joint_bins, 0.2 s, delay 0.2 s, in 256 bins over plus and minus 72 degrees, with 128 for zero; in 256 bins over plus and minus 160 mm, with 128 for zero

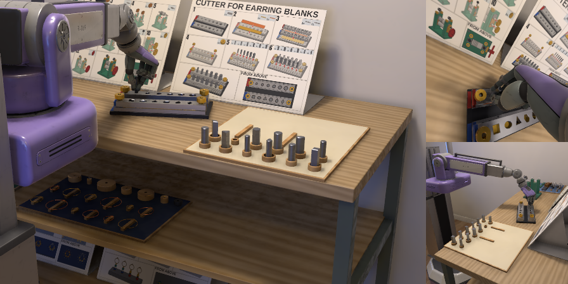R joints -16 82 95 -13 -52 38, 696 174 60, -6 14 -99, 97 -23 -10, 0, tips 16 43 122, 24 62 122, 7 50 123, -8 29 69, -17 31 61. Torso joints 702. Base. Camera -864 -854 626, 83 42 -37, 45 -89 1

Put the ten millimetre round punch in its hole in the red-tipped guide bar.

130 128 128 135 130 114 0 128 128 128 128 128 128 128 128 128 128 128 128 128 128 128 128 128 128 128
